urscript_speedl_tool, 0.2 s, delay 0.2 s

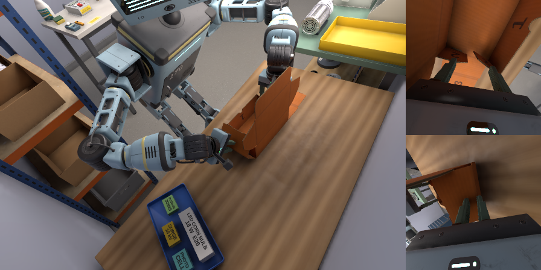R -39 681 457, 43 77 47, -51 64 -58, 17. L 147 688 670, -7 100 3, -82 -8 57, 75. Base. Camera 776, -16 78 60, 98 20 0

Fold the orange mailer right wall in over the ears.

speedl(in_tool([-0.001, -0.025, 0.035, -0.35, -0.01, -0.01]), a=5) # right
rq_move(57) # right
speedl(in_tool([-0.001, -0.011, 0.005, 0.15, -0.03, 0.04]), a=5) # left
rq_move(103) # left
set_base([0.000, 0.000, 0.00])
